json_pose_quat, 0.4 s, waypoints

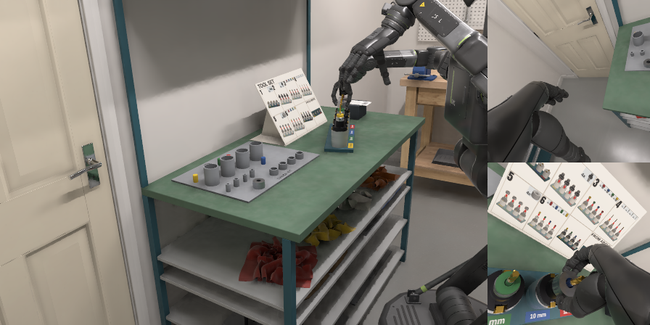R 381 -547 155, 0 0 -100, 82 -57 0, 35, tips 14 22 124, 24 72 125, 6 72 125, -9 40 61, -21 40 55. L 406 290 423, 0 0 -100, -97 -25 0, 96, tips 15 12 123, 21 -106 124, 4 -106 125, -13 -107 122, -28 -104 102. Base. Camera 573 1453 668, 12 -92 -37, -99 -11 -5
{"right": {"position": [0.381, -0.547, 0.155], "rotation": [0.002, -0.886, -0.463, 0.001], "gripper": 0.035, "thumb": [0.014, 0.022, 0.124], "index": [0.024, 0.072, 0.125], "middle": [0.006, 0.072, 0.125], "ring": [-0.009, 0.040, 0.061], "little": [-0.021, 0.040, 0.055]}, "left": {"position": [0.406, 0.290, 0.423], "rotation": [0.002, -0.790, 0.613, 0.000], "gripper": 0.096, "thumb": [0.015, 0.012, 0.123], "index": [0.021, -0.106, 0.124], "middle": [0.004, -0.106, 0.125], "ring": [-0.013, -0.107, 0.122], "little": [-0.028, -0.104, 0.102]}, "base": [0.000, 0.000, 0.000]}

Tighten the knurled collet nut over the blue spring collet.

{"right": {"position": [0.382, -0.547, 0.156], "rotation": [-0.001, -0.999, -0.038, 0.000], "gripper": 0.021, "thumb": [0.016, 0.036, 0.121], "index": [0.023, 0.064, 0.124], "middle": [0.006, 0.064, 0.123], "ring": [-0.010, 0.041, 0.057], "little": [-0.021, 0.041, 0.053]}, "left": {"position": [0.405, 0.291, 0.423], "rotation": [0.002, -0.787, 0.617, -0.002]}}
